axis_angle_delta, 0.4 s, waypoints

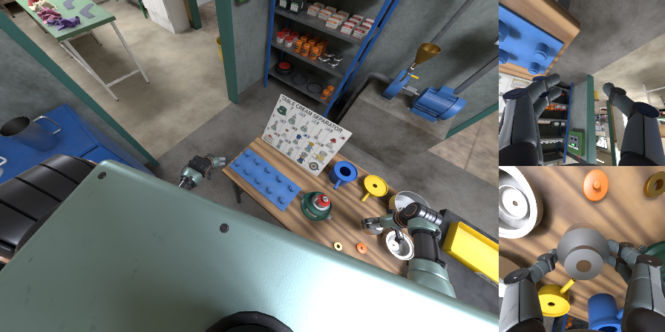R 418 -474 96, 0 1 -100, -33 94 1, 66, tips 0 -41 145, 12 42 147, -12 41 146. L 448 345 137, 58 16 -80, -26 97 0, 63, tips 0 41 146, 12 -39 147, -12 -39 147. Base. Camera 111 22 904, 42 17 -89, 37 -93 0

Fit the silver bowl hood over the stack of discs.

right position: 0.6 7.9 7.2; rotation: 0.94 0.32 0.12 0.2; gripper: 5.1; thumb: 0.0 2.5 -0.5; index: 0.0 -2.1 -0.3; middle: 0.0 -2.0 -0.3
left position: 0.0 0.1 0.0; rotation: -0.97 0.24 -0.04 0.1; gripper: 6.3; thumb: 0.0 0.0 0.0; index: 0.0 0.0 0.0; middle: 0.0 0.0 0.0
base: 0.0 0.0 0.0
